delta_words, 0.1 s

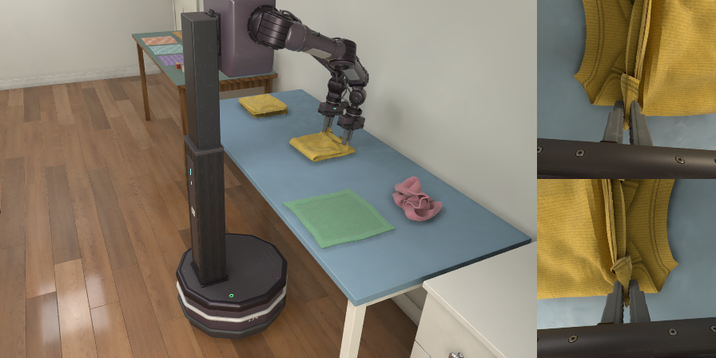R 358 854 1809, -15 99 -7, 89 17 43, 7. L 289 853 1949, -15 99 -7, -89 -16 -43, 7. Base. Camera 1686, 1 50 87, 100 -2 0

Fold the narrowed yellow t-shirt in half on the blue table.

R right 1 down 5 away 1 tipaway 0 open 1 L right 1 down 5 away 1 tipaway 0 open 1 B500500500
